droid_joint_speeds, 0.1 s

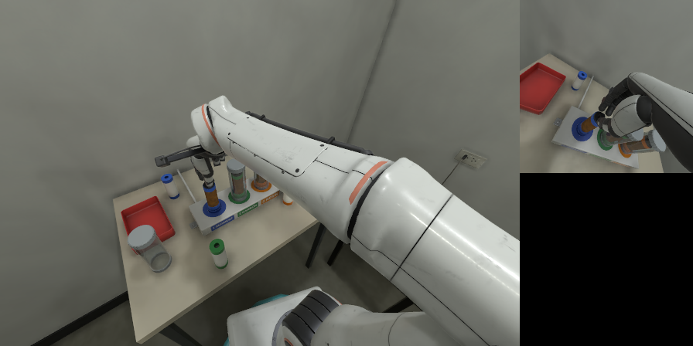R joints -21 -23 122 -21 47 1, 493 168 191, 8 2 -100, 97 22 8, 13, tips 22 49 176, 33 84 178, 9 84 178, -14 57 94, -30 55 84. Torso joints 315. Camera 21 133 609, 72 -21 -67, -28 -96 0

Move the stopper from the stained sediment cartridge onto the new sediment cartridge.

[0.00, 0.00, 0.07, 0.01, -0.08, 0.04, 0.90, 0.000, 0.000, 0.000, 0.000, 0.000, 0.000, 0.000, 0.000, 0.000, 0.000, 0.000, 0.000, 0.000, 0.000, 0.000, 0.000]
